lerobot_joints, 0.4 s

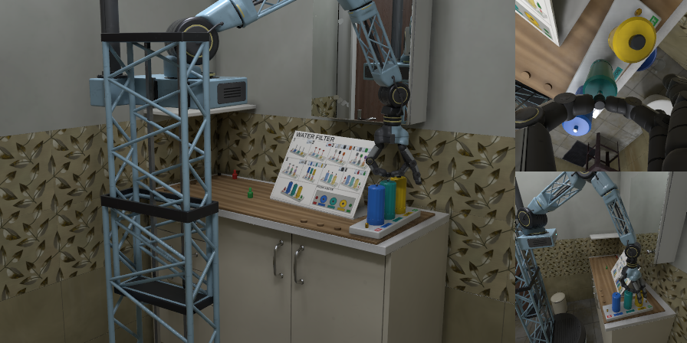R joints 36 58 -1 97 4 26 25, 605 -405 1046, -1 2 -100, 43 -90 -2, 12, tips 0 -21 157, 30 95 176, 0 14 160, -30 95 176. Torso joints 856. Base. Camera -1356 -1179 1493, 81 54 -20, 56 -83 0
{"j1.pos": 35.7, "j2.pos": 58.3, "j3.pos": -1.4, "j4.pos": 96.6, "j5.pos": 3.8, "j6.pos": 26.0, "j7.pos": 24.7, "grip.pos": 8, "thumb_x.pos": 0.0, "thumb_y.pos": -20.6, "thumb_z.pos": 156.7, "index_x.pos": 30.3, "index_y.pos": 94.7, "index_z.pos": 176.3, "middle_x.pos": 0.0, "middle_y.pos": 14.3, "middle_z.pos": 159.6, "ring_x.pos": -30.3, "ring_y.pos": 94.8, "ring_z.pos": 176.1, "t1.pos": 855.8, "forward.pos": 0.0, "left.pos": 0.0, "turn_left.pos": 0.0}

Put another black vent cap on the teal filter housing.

{"j1.pos": 35.5, "j2.pos": 58.6, "j3.pos": -1.5, "j4.pos": 96.5, "j5.pos": 3.9, "j6.pos": 25.5, "j7.pos": 24.9, "grip.pos": 0, "thumb_x.pos": 0.0, "thumb_y.pos": -15.7, "thumb_z.pos": 154.4, "index_x.pos": 30.3, "index_y.pos": 94.5, "index_z.pos": 176.4, "middle_x.pos": 0.0, "middle_y.pos": 5.5, "middle_z.pos": 155.2, "ring_x.pos": -30.3, "ring_y.pos": 94.7, "ring_z.pos": 176.1, "t1.pos": 855.8, "forward.pos": 0.0, "left.pos": 0.0, "turn_left.pos": 0.0}
